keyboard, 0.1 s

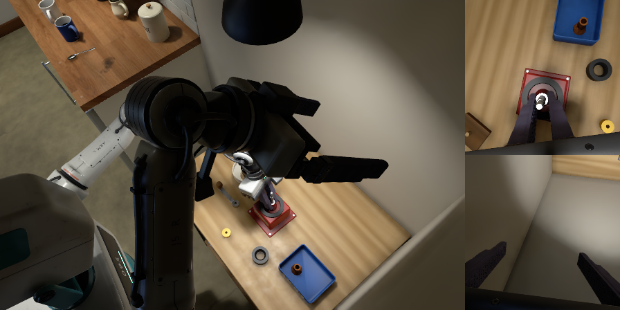R 107 392 258, 74 62 26, -46 18 87, 128. L 20 988 413, 23 96 -16, -56 0 -83, 19. Base. Camera 1092, -9 85 51, 99 10 0

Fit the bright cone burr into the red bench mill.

L> z17
